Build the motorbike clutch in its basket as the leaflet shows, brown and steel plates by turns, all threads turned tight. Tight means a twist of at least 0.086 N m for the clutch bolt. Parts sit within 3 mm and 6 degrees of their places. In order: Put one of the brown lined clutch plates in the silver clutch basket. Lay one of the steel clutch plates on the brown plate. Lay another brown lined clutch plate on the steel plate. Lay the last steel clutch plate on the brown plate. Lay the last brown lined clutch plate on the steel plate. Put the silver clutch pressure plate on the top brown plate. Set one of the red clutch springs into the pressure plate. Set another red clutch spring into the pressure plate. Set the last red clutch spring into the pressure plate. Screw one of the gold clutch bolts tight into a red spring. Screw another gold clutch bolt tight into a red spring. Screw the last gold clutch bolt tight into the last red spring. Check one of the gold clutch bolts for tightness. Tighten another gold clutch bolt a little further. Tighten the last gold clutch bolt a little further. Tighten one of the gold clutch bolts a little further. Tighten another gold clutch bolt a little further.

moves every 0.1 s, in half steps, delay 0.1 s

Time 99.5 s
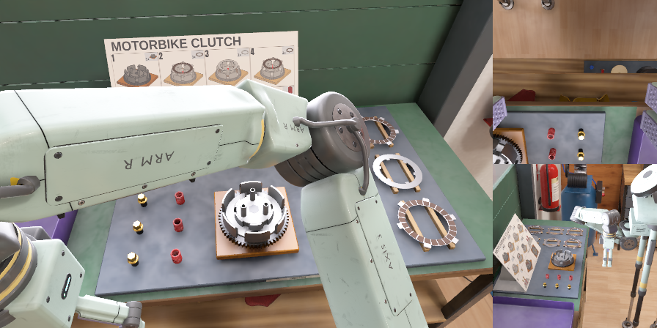C546 R454587272500600500400500491120e520564321

hold
B504500500
B511500500
B516500500
B513500500
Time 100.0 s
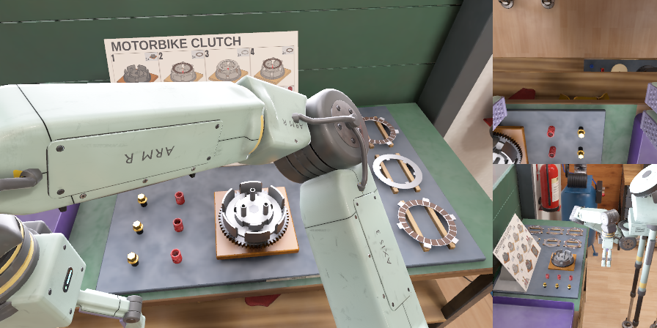C546 R454587275500600500400500491120e520564323

hold
hold
hold
hold
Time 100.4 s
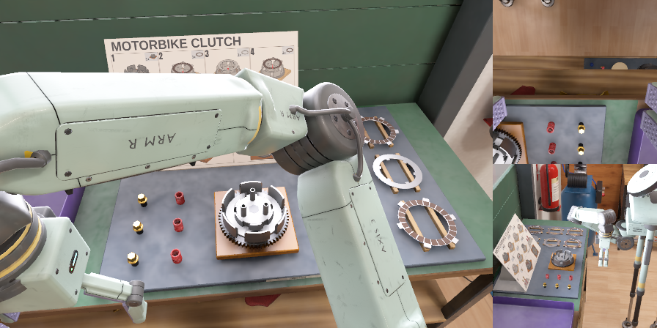C546 R454587277500600500400500491120e520564326

hold
hold
R521506515500502500460
R546514532500504500460
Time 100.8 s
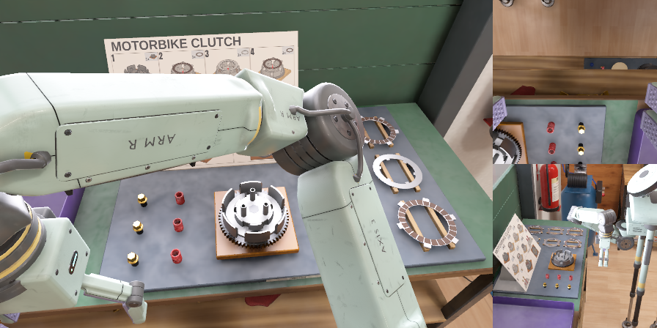C546 R454587277500600500400500491120e520564326

R573520552500506500460
R586522559500506500460
R593524564500506500460e620524523
R595526565500506498460e631518511
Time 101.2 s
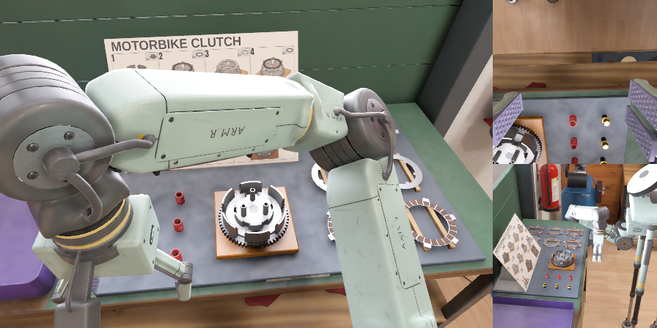C546 R469591288499600500400499495093e533570332

R593526564500506498460e636512495
R593526566500506498460e638512484
R591524564500506498460e634510473
R595526565500506498461e638506455
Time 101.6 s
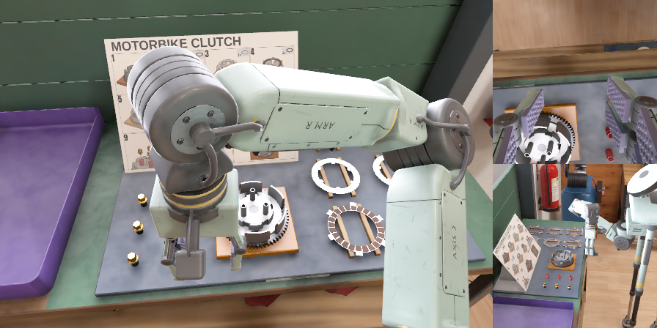C546 R488597301500600500400500499056e561573332

R593526564500506500500e631502441
R593524564500508500500e622504433
R593524564500508498500e608510432
R593526564500506498500e597510428
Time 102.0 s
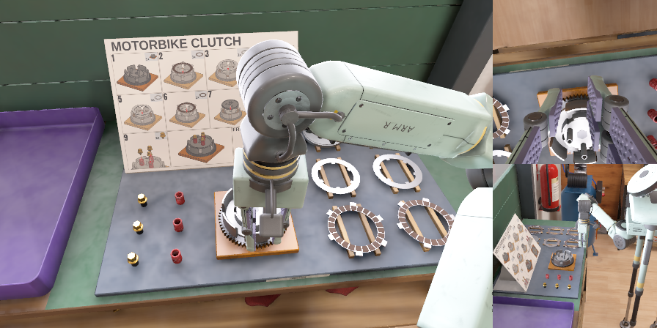C546 R507602314499600500400499504022e588575321

R591526564500506498500e585506424
R591526564500506498500e575504424
R589526561500506498500e562500425
R586530559502506500500e551512439
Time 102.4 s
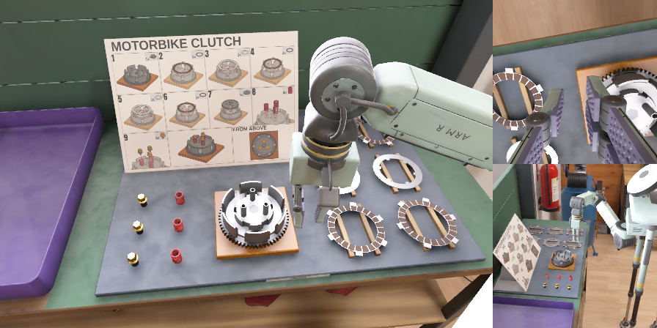C546 R526608327500600499400500508022e607577306

R577538553502506500500e543518450
R562546544500504498500e531510457
R541548529500504498500e521506470
R523546517e513512484
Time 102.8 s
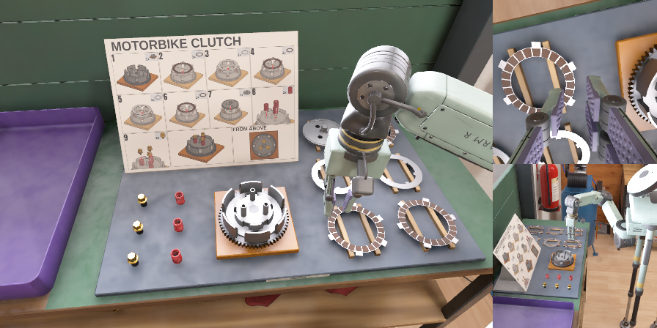C546 R541616337500600499401500512022e616580295

R507528506
hold
R498500500
hold
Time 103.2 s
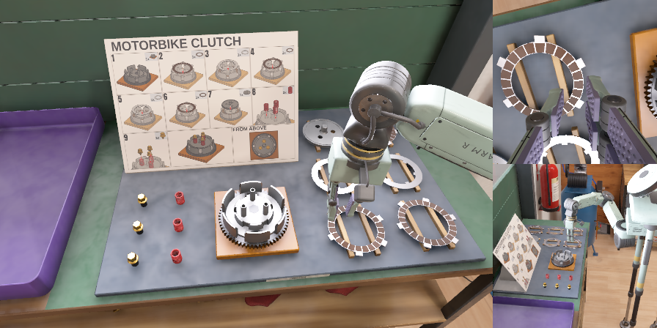C546 R543621338500600500401500513022e618581293

R500504502
R499516504
R496532507
R494546509500502500500
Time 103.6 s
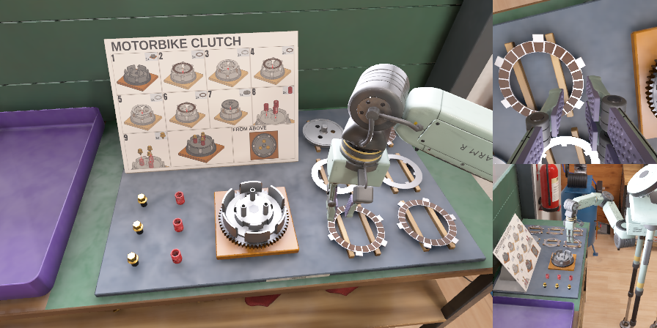C546 R543623339500600500401500513022e618582293

R496550507
R499542504
R500534500
R500526500
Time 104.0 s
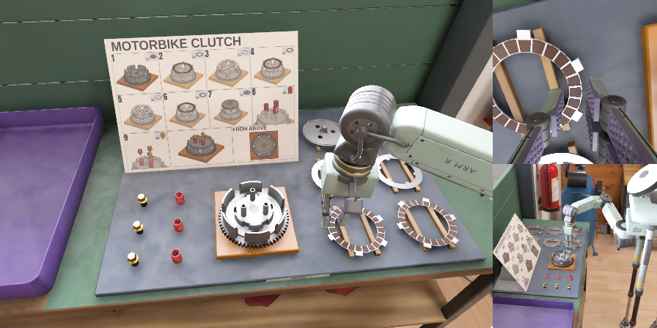C546 R542632340500600500401500513022e618586295

R500518500
hold
hold
hold
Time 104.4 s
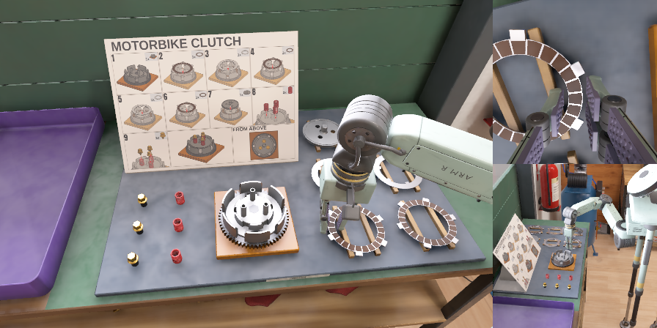C546 R542635340500600500401500513022e619588295

R500500500500500500485
hold
hold
hold
hold
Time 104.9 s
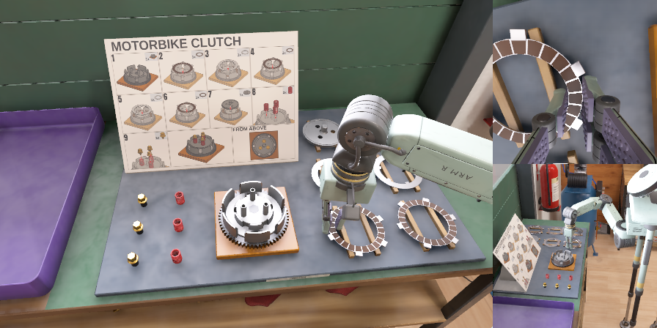C546 R542635340500600500401500513013e619588295

hold
R500488500
R498466500502504502500
R485440503501508506500
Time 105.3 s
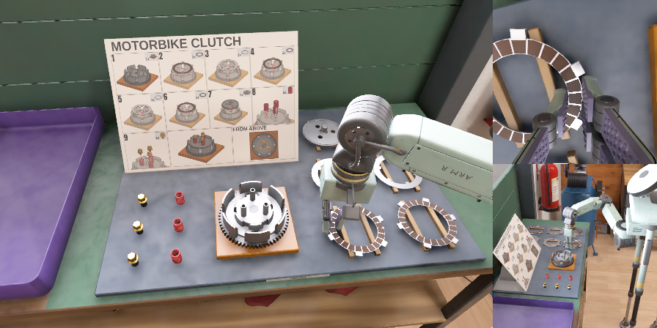C546 R542635340500600500401500513013e619588295

R466424505502512509500
R443424511502514511500
R422434512502516511500e458450534
R407452516501516513500
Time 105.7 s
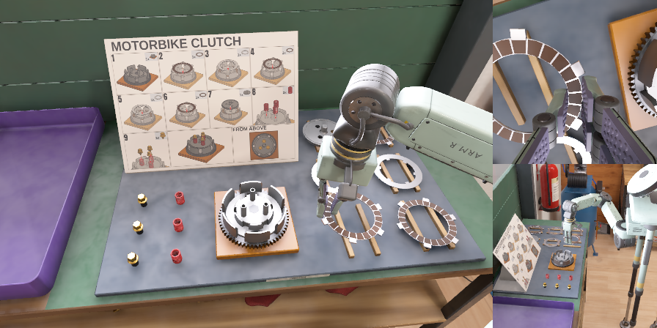C546 R536621341495600502402494521013e615582297

R401468516504516511500
R400478518504514511500e444496564
R396478519504514511500e439502567
R398482518504512511500e438508565
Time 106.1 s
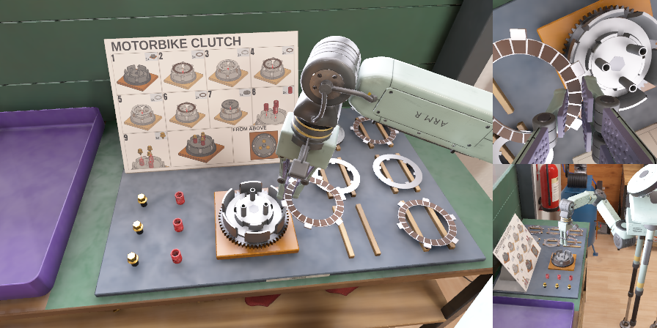C546 R516613345488599504406487531013e604575307

R405484517504512509500e436510560
R420494514504512509500e448508546
R441504510503508507500e463502529
R466508505503504505500
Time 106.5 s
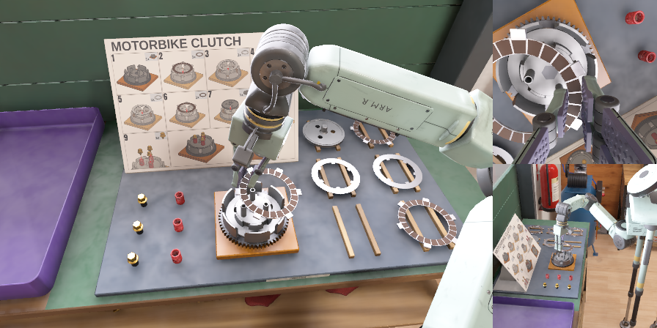C546 R497610348482598507410480539013e591576320

R485506503
hold
hold
hold
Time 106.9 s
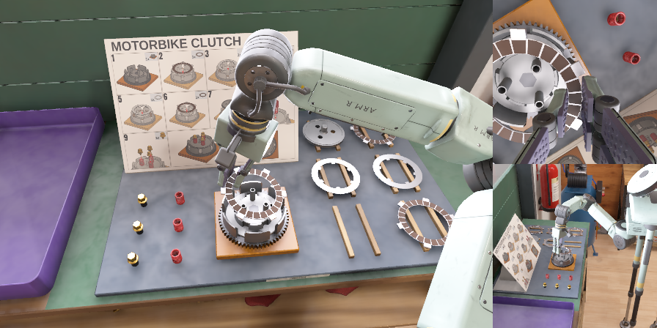C546 R492611349480598509411478541013e588576322

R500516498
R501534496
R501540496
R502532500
